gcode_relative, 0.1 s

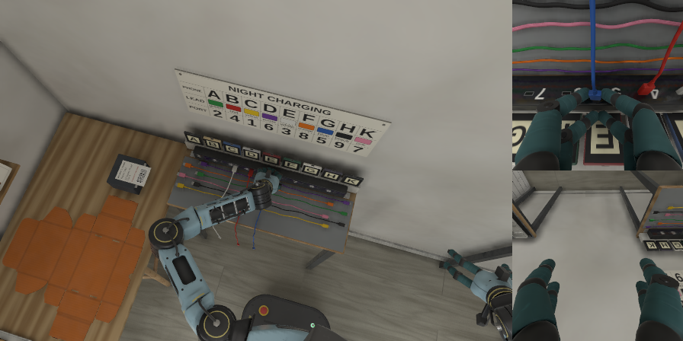R 390 -350 1229, 57 0 -82, 0 100 0, 112, tips 19 -66 131, 19 66 131, -19 66 131, -19 -66 131. L 589 234 917, 60 -1 -80, 2 100 0, 12, tips 19 11 130, 19 -17 132, -19 -5 131, -19 8 131. Base. Camera 150 156 2227, 32 9 -94, 27 -96 0

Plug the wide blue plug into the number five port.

T2 G91 G1 X0.0 Y-0.1 Z0.5 A0.0 B0.0 C0.0 S0.0
